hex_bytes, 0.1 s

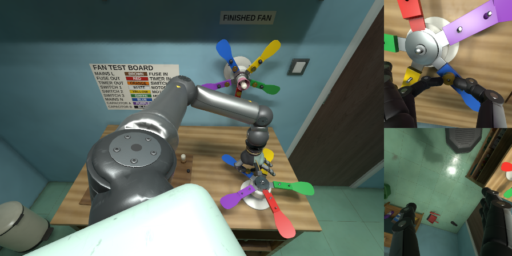R 538 331 -121, 0 100 0, -44 0 90, 126, tips 0 -75 145, 23 74 147, 0 74 147, -23 74 147. L 256 666 435, 8 100 1, -100 8 5, 17, tips 0 19 129, 23 -102 129, 0 -16 129, -23 -103 129. Base. Head 64 42. Camera 784, 0 67 74, 100 0 0

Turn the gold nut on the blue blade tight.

8008008008008008000008008008008008008008008008008008008008047FC80180984AABBFB9800800800800800800800800800800800800800800800800800
